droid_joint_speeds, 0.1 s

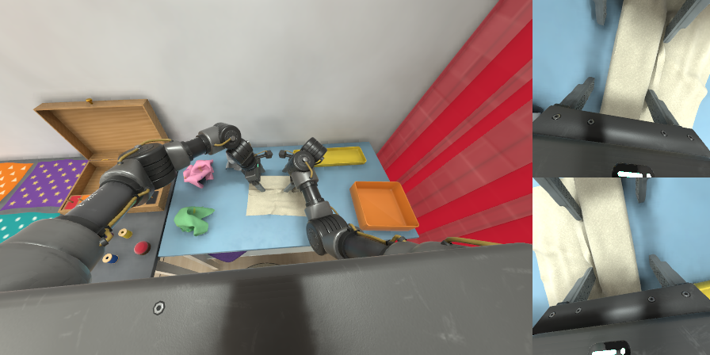R joints 24 -9 -9 83 58 -110 -128, 533 -130 18, 3 38 -93, 100 -8 0, 93. L joints 64 5 -83 63 -64 -10 44, 542 -25 18, -2 -37 -93, -100 7 -1, 90. Torso joints 766. Base. Head -5 57. Camera 120 -6 688, 54 -5 -84, -9 -100 0

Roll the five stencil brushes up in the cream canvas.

[0.03, -0.04, 0.05, -0.04, -0.02, 0.07, -0.04, 0.18, 0.02, -0.03, 0.00, -0.13, 0.00, 0.07, -0.07, 0.20, 0.000, 0.000, 0.000, 0.00, 0.00, 0.00]
